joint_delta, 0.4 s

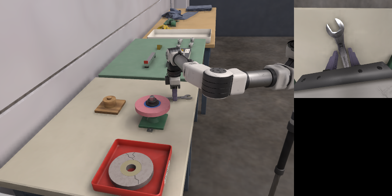R joints -29 95 92 102 -95 -88 -77, 712 -187 872, 0 1 -100, -8 100 1, 32. Torso joints 599. Base. Camera 699 854 1467, 13 -86 -50, -99 -11 -7

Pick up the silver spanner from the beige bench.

R508497500469502496523500 B500500500
